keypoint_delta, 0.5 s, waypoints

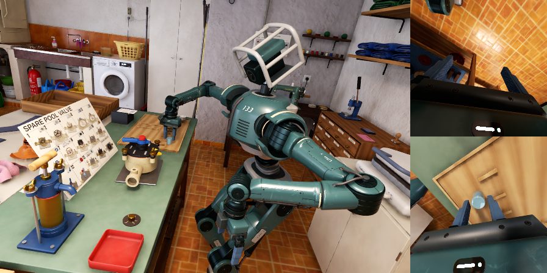R -135 570 1300, 0 100 -1, -95 0 32, 40. L 141 584 572, 0 100 0, 27 0 -96, 110. Base. Camera 1437, 5 38 92, 99 -12 0

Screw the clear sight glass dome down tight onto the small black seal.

R500514500500500499500499499 L500500500 B500500500
